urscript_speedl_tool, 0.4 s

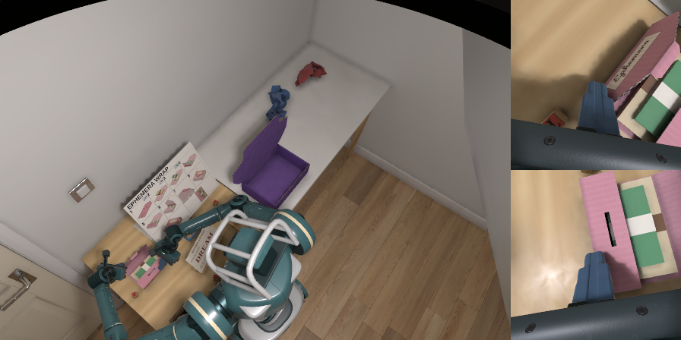R -387 1614 438, -36 82 -44, -79 -3 61, 0. L -562 1611 443, 8 86 50, 99 0 -16, 0. Base. Camera 2461, 2 86 50, 100 -2 0

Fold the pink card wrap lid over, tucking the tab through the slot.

speedl(in_tool([0.002, 0.000, -0.003, 0.00, 0.00, 0.00]), a=5) # right
rq_move(255) # right
speedl(in_tool([0.003, 0.045, -0.046, 0.00, 0.00, 0.00]), a=5) # left
rq_move(253) # left
set_base([0.000, 0.000, 0.000])
